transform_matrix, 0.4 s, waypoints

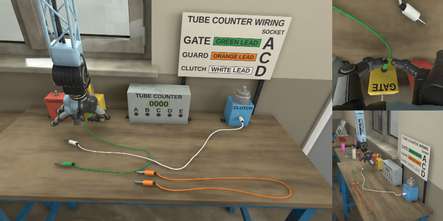R 547 445 850, 23 35 -91, -72 69 8, 16, tips 0 -21 158, 30 123 158, 0 19 160, -30 118 163. Base. Camera 237 -231 1342, 65 53 -54, 65 -76 4
matrix: -0.650 -0.724 0.230 0.547 -0.641 0.685 0.346 0.445 -0.409 0.078 -0.909 0.850; gripper: 0.016; thumb: 0.000 -0.021 0.158; index: 0.030 0.123 0.158; middle: 0.000 0.019 0.160; ring: -0.030 0.118 0.163
base: 0.000 0.000 0.000

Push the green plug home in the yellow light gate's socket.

matrix: -0.649 -0.727 0.226 0.545 -0.643 0.682 0.349 0.443 -0.408 0.081 -0.910 0.846; gripper: 0.017; index: 0.030 0.124 0.157; ring: -0.030 0.125 0.157
